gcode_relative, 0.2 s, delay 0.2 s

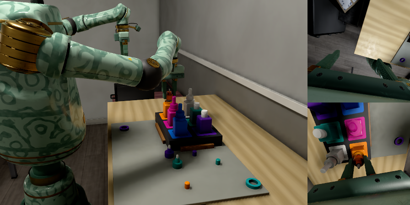R 491 69 139, 0 0 -100, -100 -1 0, 29. L 367 458 254, 1 0 -100, 0 -100 0, 110. Base. Camera 196 -868 449, 22 92 -33, 97 -24 -2

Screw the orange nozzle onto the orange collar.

T1 G91 G1 X0.0 Y-0.3 Z-0.5 A0.2 B0.3 C-23.1 S14.4
